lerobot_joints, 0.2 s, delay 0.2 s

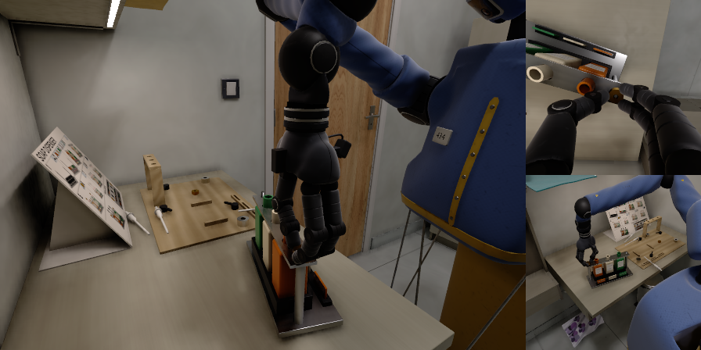R joints 119 0 -103 99 -72 26 83, 628 228 164, 0 1 -100, -31 95 1, 14, tips 0 -18 177, 15 19 178, -15 19 178. Torso joints 559. Base. Camera 752 592 401, -17 -93 -31, -98 18 0
{"j1.pos": 119.4, "j2.pos": -0.1, "j3.pos": -102.7, "j4.pos": 99.5, "j5.pos": -72.0, "j6.pos": 26.4, "j7.pos": 82.7, "grip.pos": 10, "thumb_x.pos": 0.0, "thumb_y.pos": -18.0, "thumb_z.pos": 176.8, "index_x.pos": 15.2, "index_y.pos": 19.0, "index_z.pos": 177.7, "middle_x.pos": -15.2, "middle_y.pos": 19.0, "middle_z.pos": 178.0, "t1.pos": 559.1, "forward.pos": 0.0, "left.pos": 0.0, "turn_left.pos": 0.0}

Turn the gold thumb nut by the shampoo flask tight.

{"j1.pos": 116.0, "j2.pos": 0.3, "j3.pos": -98.6, "j4.pos": 99.2, "j5.pos": -77.1, "j6.pos": 23.6, "j7.pos": 126.4, "grip.pos": 0, "thumb_x.pos": 0.0, "thumb_y.pos": -9.5, "thumb_z.pos": 173.6, "index_x.pos": 15.2, "index_y.pos": 13.3, "index_z.pos": 176.0, "middle_x.pos": -15.2, "middle_y.pos": 13.2, "middle_z.pos": 176.3, "t1.pos": 559.2, "forward.pos": 0.1, "left.pos": 0.0, "turn_left.pos": 0.0}
